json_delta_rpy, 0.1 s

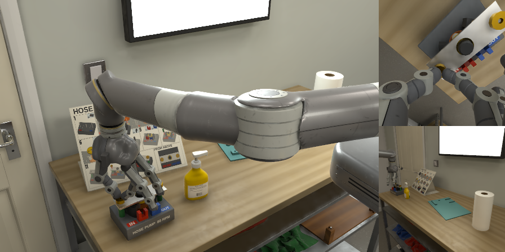R 455 553 952, 1 0 -100, -62 -79 0, 0, tips 0 -13 176, 30 97 175, 0 10 178, -30 97 175. Base. Camera -308 716 1535, 80 -38 -46, -44 -90 -1

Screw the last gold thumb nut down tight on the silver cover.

{}
